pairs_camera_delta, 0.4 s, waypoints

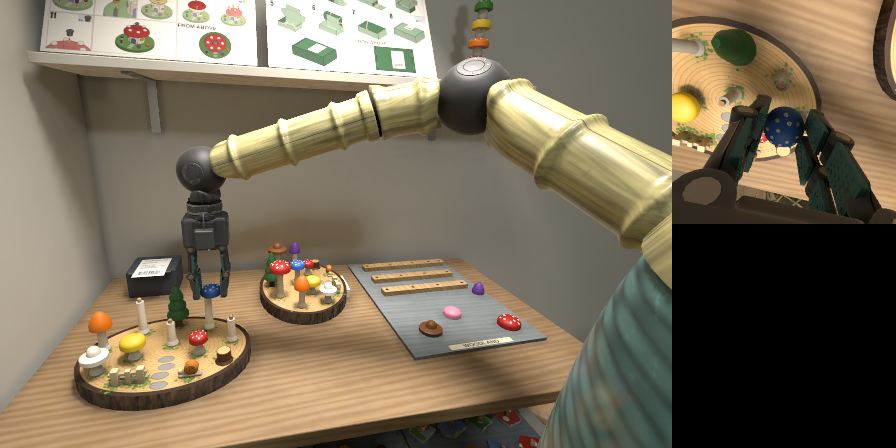R -252 123 706, -3 96 29, 97 -4 24, 38. Base. Camera 480, 4 -96 -29

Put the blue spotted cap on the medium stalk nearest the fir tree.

position x=-71 y=+26 z=-25 rotation rx=+0.3 ry=-0.1 rz=+0.3 grip=-38 | base forward=+0 left=+0 turn_left=+0.0
